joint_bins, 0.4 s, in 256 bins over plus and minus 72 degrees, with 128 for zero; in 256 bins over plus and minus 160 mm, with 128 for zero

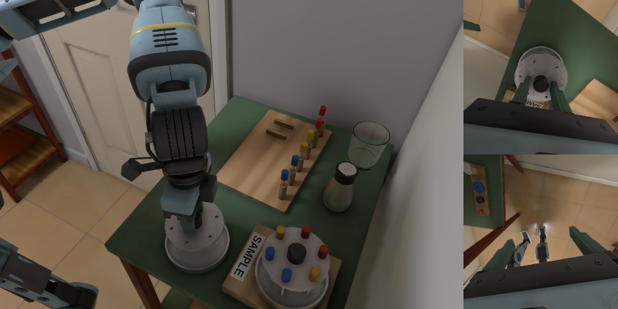R joints 20 -1 -15 114 0 -115 15, 360 -166 766, 0 0 -100, 0 -100 0, 110. L joints 126 26 -120 105 -80 65 65, 454 117 943, 0 0 -100, 13 99 0, 39. Torso joints 464. Base. Camera 564 -221 1474, -8 68 -73, 99 10 -1

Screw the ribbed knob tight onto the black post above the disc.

128 128 128 129 128 128 128 255 132 126 124 127 132 125 209 90 127 128 128 128
